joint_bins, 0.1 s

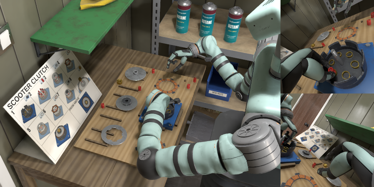R joints 8 12 41 103 112 -103 -17, 426 -351 116, 36 54 -76, 72 35 60, 14, tips 13 20 104, 13 58 105, 5 36 63. L joints 62 20 -71 92 56 -59 64, 429 -120 59, -11 -19 -98, -72 69 -5, 4, tips 12 -29 105, 13 -52 106, 5 -38 53. Torso joints 277. Base. Camera 155 795 1043, 26 -69 -68, -94 -35 0

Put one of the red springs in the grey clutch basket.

128 128 128 128 128 128 128 46 128 128 128 128 128 128 128 128 128 128 128 128 128 128 128 128 23 128 130 128 128 125 128 128 128 128 128 128 128 128
